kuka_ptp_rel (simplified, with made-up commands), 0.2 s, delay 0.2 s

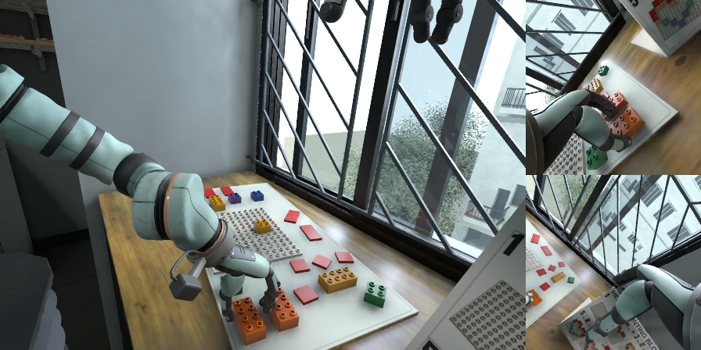R joints 128 79 -79 118 -119 102 -143, 470 -171 402, 0 0 -100, 100 0 0, 81, tips 13 -10 103, 18 89 104, 3 90 105. L joints 60 18 -64 109 59 -125 122, 438 -45 40, 0 1 -100, -100 7 0, 42, tips 13 -12 104, 20 -67 105, 5 -67 105. Torso joints 188. Camera 296 -316 356, 47 82 -33, 88 -48 5

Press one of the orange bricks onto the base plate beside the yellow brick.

L: PTP_REL {A1 -0.11, A2 -0.02, A3 -0.09, A4 0.05, A5 -0.12, A6 -0.02, A7 0.06}
L: GRIP(28.2)
L: SET_thumb({thumb_x 0.1, thumb_y -2.2, thumb_z 0.1})
L: SET_index({index_x 0.0, index_y 2.5, index_z 0.0})
L: SET_middle({middle_x 0.0, middle_y 2.6, middle_z 0.0})
